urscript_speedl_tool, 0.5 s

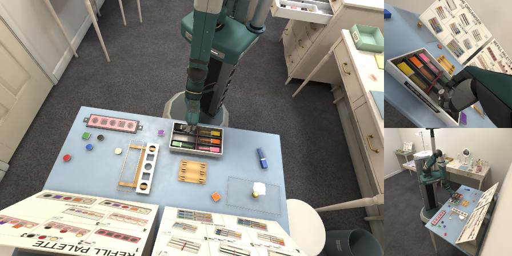R 58 741 404, -6 100 -3, -11 -3 -99, 16, tips 15 30 124, 21 61 126, 4 61 125. Base. Camera 1599, 8 88 47, 100 -9 0

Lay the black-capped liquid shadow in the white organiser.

speedl(in_tool([0.001, 0.000, 0.008, 0.00, 0.00, 0.00]), a=5)
rq_move(205)
set_thumb([0.000, -0.019, 0.004])
set_index([0.001, 0.015, 0.003])
set_middle([0.000, 0.011, 0.004])
set_base([0.000, 0.000, 0.000])
